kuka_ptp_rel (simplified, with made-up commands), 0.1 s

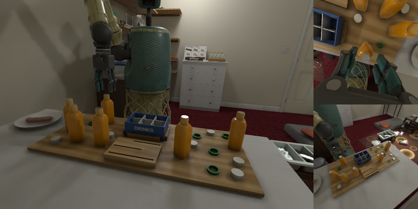R joints 152 13 10 121 -28 -36 44, 621 -207 199, 0 0 -100, -29 -96 0, 52. Torso joints 558. Camera 1374 -22 373, -95 7 -32, 7 100 3

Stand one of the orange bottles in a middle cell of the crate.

PTP_REL {A1 -0.43, A2 -0.22, A3 -0.23, A4 0.32, A5 -0.13, A6 0.82, A7 0.10}
